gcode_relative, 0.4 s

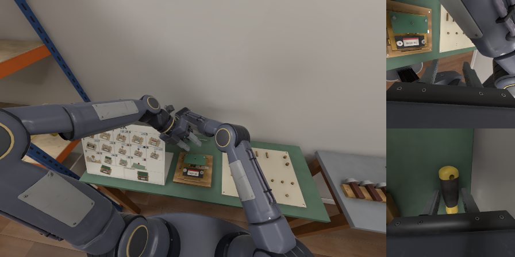R 607 136 879, 17 0 -98, 98 1 17, 43. L 375 62 1127, 0 -66 -75, 0 -75 66, 50. Base. Camera 52 13 1589, 66 10 -74, 14 -99 0

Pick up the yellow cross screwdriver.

T1 G91 G1 X0.2 Y0.6 Z0.1 A-0.1 B0.1 C0.0 S0.0
